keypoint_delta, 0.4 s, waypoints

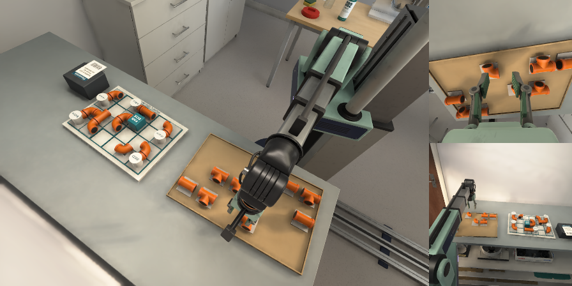R 132 609 170, -1 100 1, -82 -1 57, 46. Base. Camera 711, 8 83 55, 100 -10 0

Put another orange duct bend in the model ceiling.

R528527480505500503498501491 B500500500
